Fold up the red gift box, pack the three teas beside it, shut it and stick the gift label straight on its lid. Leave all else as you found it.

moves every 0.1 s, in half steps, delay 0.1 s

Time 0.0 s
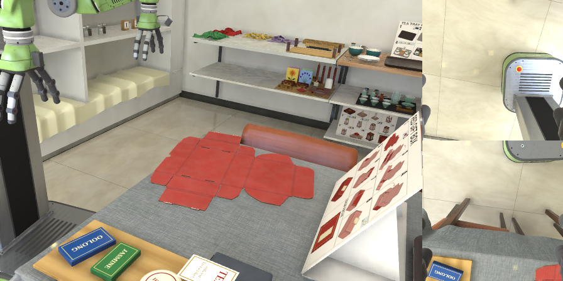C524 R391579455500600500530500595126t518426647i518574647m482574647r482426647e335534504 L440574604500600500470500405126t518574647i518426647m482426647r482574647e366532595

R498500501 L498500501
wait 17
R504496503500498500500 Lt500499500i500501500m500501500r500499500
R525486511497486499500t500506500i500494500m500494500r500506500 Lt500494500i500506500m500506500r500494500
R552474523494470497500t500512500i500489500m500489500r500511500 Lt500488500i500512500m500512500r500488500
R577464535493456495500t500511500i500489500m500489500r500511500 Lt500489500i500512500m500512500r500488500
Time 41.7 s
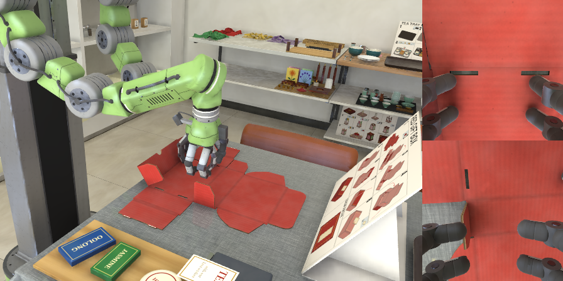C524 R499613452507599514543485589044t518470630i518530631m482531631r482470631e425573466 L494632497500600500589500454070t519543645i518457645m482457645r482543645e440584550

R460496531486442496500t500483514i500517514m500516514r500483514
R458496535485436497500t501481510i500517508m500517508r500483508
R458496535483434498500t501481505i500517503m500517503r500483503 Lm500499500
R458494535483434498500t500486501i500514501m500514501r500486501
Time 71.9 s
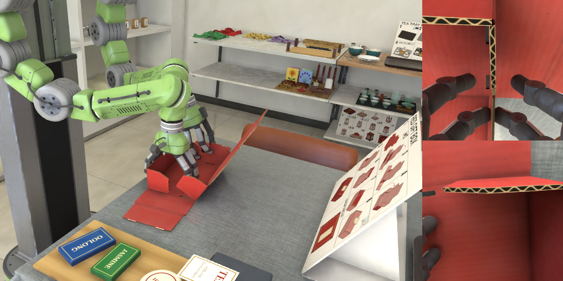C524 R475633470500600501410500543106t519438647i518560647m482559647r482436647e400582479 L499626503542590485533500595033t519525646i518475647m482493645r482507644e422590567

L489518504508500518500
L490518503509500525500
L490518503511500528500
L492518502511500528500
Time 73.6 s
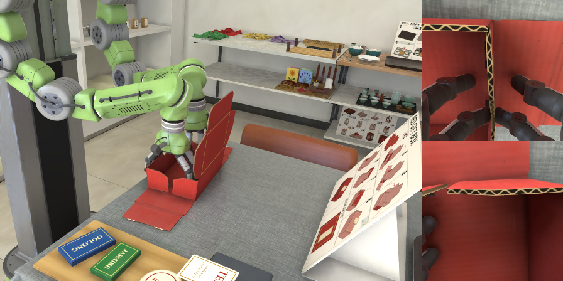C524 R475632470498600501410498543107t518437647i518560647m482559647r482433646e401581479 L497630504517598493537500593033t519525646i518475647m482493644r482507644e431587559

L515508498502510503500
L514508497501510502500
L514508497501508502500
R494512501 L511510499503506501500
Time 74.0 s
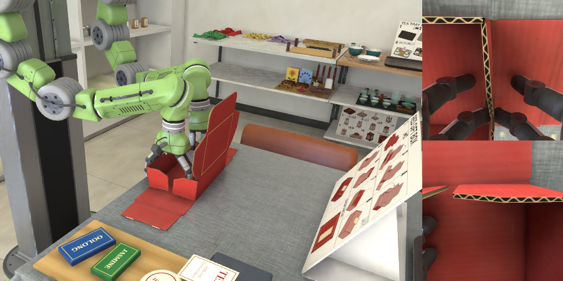C524 R475632470498600501410497543108t518436646i518560647m482559647r482432646e401581479 L499630504517598491543501590033t519525646i518475647m482493644r482507644e432586558

R494518501 L506510499504504503500
R494522501
R494524501
hold
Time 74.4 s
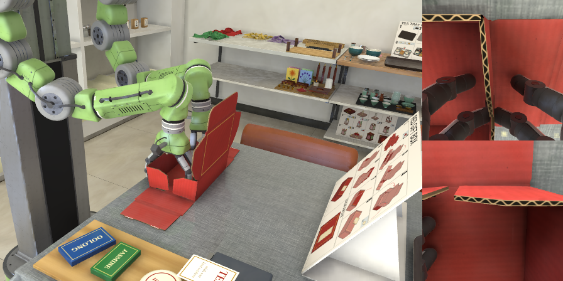C524 R475632470499600501410499543107t518436646i518560647m482559647r482432646e401582479 L500630503516598492545500589033t519525646i518475647m482493644r482507644e433586557

hold
Lt500492500i500508500
Lt500486500i500511500
Li500511500
Li500508500
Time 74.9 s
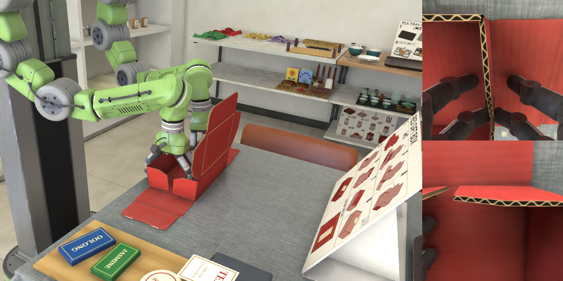C524 R475633470499600500410499543107t518436646i518560647m482559647r482432646e401582479 L500630503516598492545500589026t519521647i518479647m482493644r482507644e433586557

hold
hold
hold
hold
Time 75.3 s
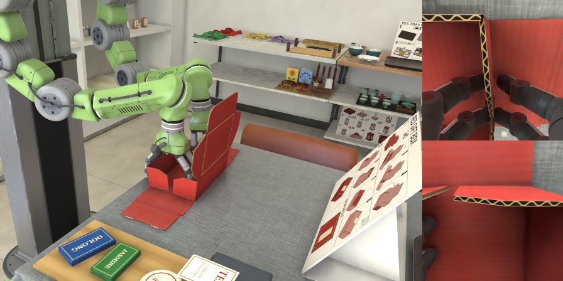C524 R475633470499600500410499543107t518436646i518560647m482559647r482432646e401582479 L500630503516598492545500589006t519511646i518489647m482493644r482507644e433586557

hold
Li500514493
Li500518492
Li500517491
Li500516490
Lt499497499i500516490
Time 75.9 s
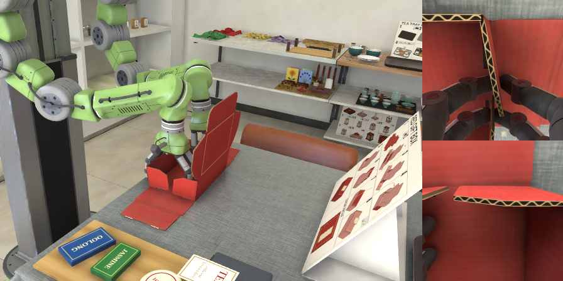C524 R475633470499600500410499543108t518436646i518560647m482559647r482432646e401582479 L500630503516598492545500589000t519513647i518497643m482493644r482507644e433586557

Lt499494499i500516490
L503508501501500502500t499491498i500516490
hold
hold
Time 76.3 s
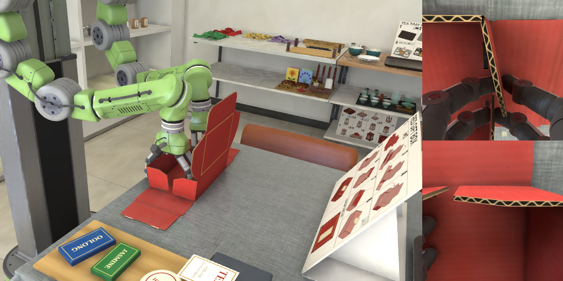C524 R475633470499600500410499543107t518436646i518560647m482559647r482432646e401582479 L500630503517598491545500589000t518514648i518500642m482493644r482507644e433586558

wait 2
L502510499
L502512499
R492518502 L502514499
R489500504 L503520501
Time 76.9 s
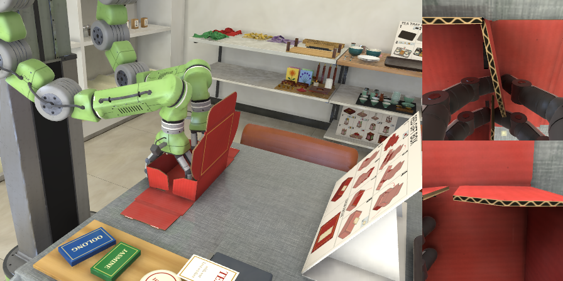C524 R475633470500600500410499543107t518437646i518560647m482559647r482432646e401582479 L500630503517598491545500589000t518514648i518499642m482493644r482507644e433586558

R487474505t500502501i500502500m500503500 L503526501
R489444504500500500500 L501526502
R491424505496498493500t500499500i500503500m500504500r500504500 Lt501496498
R494422506494498490500 Lt501495497
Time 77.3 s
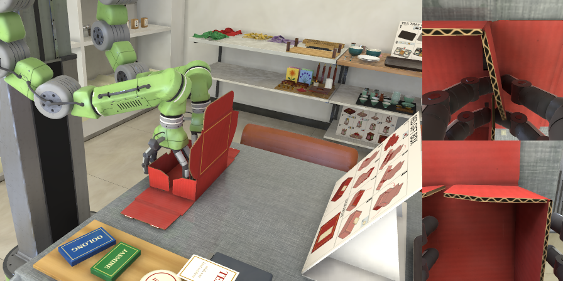C524 R473627471498600501410498543107t518438647i518561647m482561647r482434647e399580479 L500631503517598491545500589000t518513648i518499642m482493644r482507644e433586558

R496426505495498487500 Lt501493496
R497454502 Lt501490495
R498484501499500498500 Lt501487495
Lt501485495
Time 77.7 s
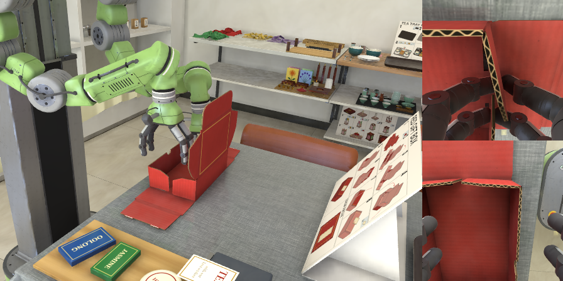C524 R472613472507600497410508542109t518438647i518563647m482563647r482437647e396576480 L500631503517598491545500589000t518514646i518500642m482494644r482507644e433587558

hold
hold
R502500499
R499500494500504500500t500504500i500497500m500497500r500504500
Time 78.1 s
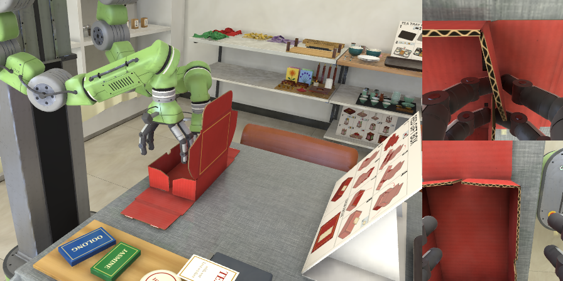C524 R472613472507600497410507542109t518438647i518563647m482563647r482437647e396576480 L500631503518598491545500589000t519513647i518500642m482494644r482507644e433587558

R495498482503516501500t500510500i500491500m500492500r500510500
R490496469506528499500t500511500i500489500m500490500r500512500
R485494458508538498500t500509500i500489500m500490500r500512500
R480494452508544498500i500489499m500490499r500512498
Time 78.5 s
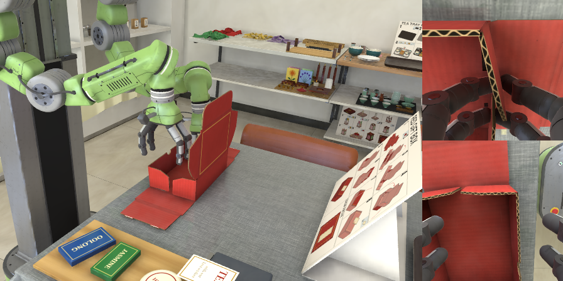C524 R471612468507600498415507552093t518446647i518555647m482556647r482445647e395576479 L500631503517598491545500589000t519513647i518499642m482494644r482507644e433586558

R479492446510548497500t500503500i500489496m500490498r500512494
R477494442510552497500t500504499i500488491m500489493r500513488e485496486
R477494442511554499500t500507498i500487485m500487488r500513486e486490487 Le503508498
R480496445511554499500t500508494i500489487m500487486r500506492e490492487
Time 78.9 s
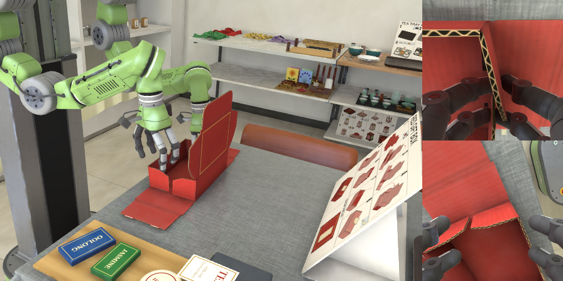C524 R466611457509600503437504578073t518452647i518541643m482543645r482461641e392577476 L500631503517598491545500589000t519513647i518500642m482494644r482507644e433586558

R484502447512554500500t500509491i500496493m500496493r500503495e497496486
R490504450513554502500t500509488i500498497m500497495r500501498e503498485 Lt499497500
R492510454514554504500t500511492i500498499m500499499r500502498 Lt499495499
R494514457514554504500t500511499i500488495m500487494r500512495 Lt499493499
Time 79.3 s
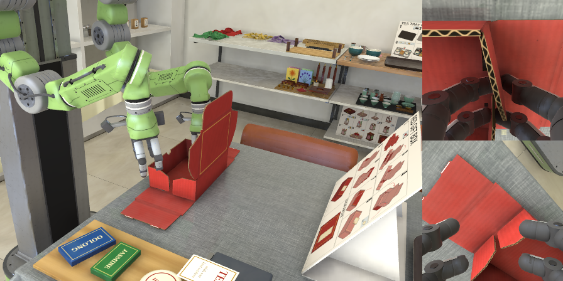C524 R463610446512599508473496596052t518463638i518531631m482533633r482469631e391576473 L500631503517598491545500589000t519513647i518500642m482494644r482507644e433587558

R498516460514554504500t500497502i500499500m500498499r500501500 Lt499490498
R499522462515552506500t500498497i500502501r500498501 Lt499488497
R500530463516548507500t500499494 Lt499485496
R499536466513542507500
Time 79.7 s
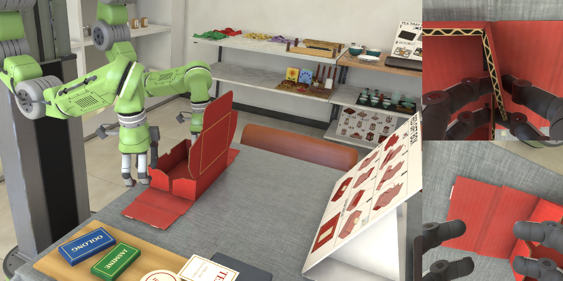C524 R462614438513598514511485598044t518467635i518527630m482527630r482473630e393578469 L500631503517598492545500589000t518514648i518500642m482493644r482507644e433587557

R498538471510532506500t500502498
R495540480509520504500m500501500 L498522501500500504500
R497538486506512503500
R498534492504506503500
